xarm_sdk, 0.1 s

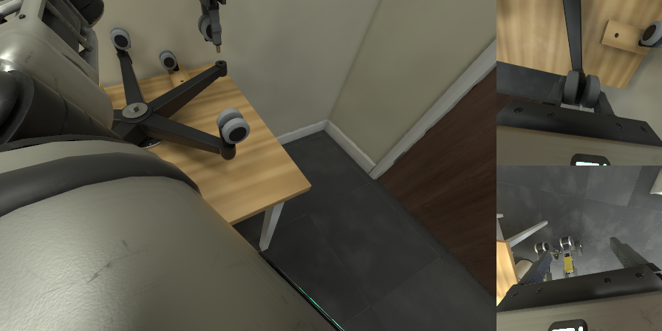R 367 -286 249, 0 0 -100, 0 -100 0, 110. L 448 508 180, -1 0 -100, 36 93 0, 45. Base. Head 43 54. Camera 93 49 389, 43 40 -81, 68 -73 0
right.set_servo_cartesian([367.2, -286.4, 249.2, 180.0, 0.0, -0.1])
right.set_gripper_position(850)
left.set_servo_cartesian([448.3, 507.8, 180.4, -179.9, -0.3, 158.7])
left.set_gripper_position(345)
base.move(0.0, 0.0, 0.0)
head.move(43.0, 54.4)

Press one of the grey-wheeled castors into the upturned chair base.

right.set_servo_cartesian([366.8, -285.8, 249.8, 180.0, 0.0, -0.1])
left.set_servo_cartesian([449.6, 504.9, 167.4, -179.8, -0.1, 158.8])
left.set_gripper_position(268)
head.move(42.9, 54.4)
